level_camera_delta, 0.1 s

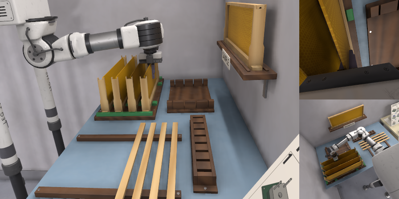R -15 359 1237, 0 100 0, 99 0 -13, 3. Base. Camera 458, -3 36 93, 100 7 0

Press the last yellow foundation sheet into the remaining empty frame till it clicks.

R500502500500500500518 B500500500
